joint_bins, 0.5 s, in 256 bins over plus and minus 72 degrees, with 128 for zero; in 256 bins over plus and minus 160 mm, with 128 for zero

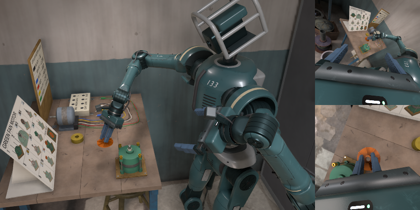R joints 76 56 -93 112 -124 56 43, 504 -193 134, 47 19 -86, 40 -92 1, 21. L joints 14 74 37 107 -47 90 -2, 346 343 505, 39 -81 -43, -72 -56 40, 110. Torso joints 497. Base. Camera 653 940 973, -29 -81 -51, -94 34 0

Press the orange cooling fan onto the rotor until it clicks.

130 123 132 156 124 145 141 34 128 128 128 128 128 128 128 255 128 128 128 128
